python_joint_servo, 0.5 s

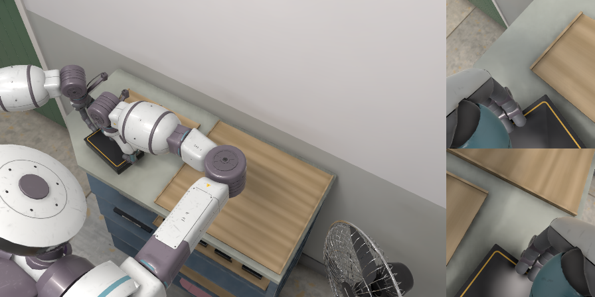R joints 118 0 -94 99 -92 91 10, 553 282 954, 5 53 -85, 1 -85 -53, 58, tips 21 18 153, 30 96 155, 6 97 155. L joints 104 82 -79 122 81 -89 120, 565 402 954, -6 -53 -85, -17 -83 53, 52, tips 22 -23 153, 30 -94 154, 6 -97 154. Torso joints 430. Base. Camera 6 -549 2267, 47 33 -81, 61 -79 3
right.servo_j([2.064, 0.006, -1.637, 1.732, -1.607, 1.595, 0.171])
right.gripper.move(0.058)
right.move_thumb(0.021, 0.018, 0.153)
right.move_index(0.030, 0.096, 0.155)
right.move_middle(0.006, 0.097, 0.155)
left.servo_j([1.813, 1.430, -1.373, 2.126, 1.420, -1.559, 2.091])
left.gripper.move(0.052)
left.move_thumb(0.022, -0.023, 0.153)
left.move_index(0.030, -0.094, 0.154)
left.move_middle(0.006, -0.097, 0.154)
torso.move(0.430)
base.move(0.000, 0.000, 0.000)

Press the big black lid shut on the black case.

right.servo_j([2.052, -0.003, -1.648, 1.721, -1.620, 1.585, 0.171])
right.gripper.move(0.054)
right.move_thumb(0.021, 0.021, 0.153)
right.move_index(0.030, 0.096, 0.154)
right.move_middle(0.006, 0.096, 0.155)
left.servo_j([1.797, 1.424, -1.378, 2.127, 1.407, -1.543, 2.100])
left.gripper.move(0.055)
left.move_thumb(0.021, -0.020, 0.154)
left.move_index(0.030, -0.096, 0.155)
left.move_middle(0.006, -0.096, 0.155)
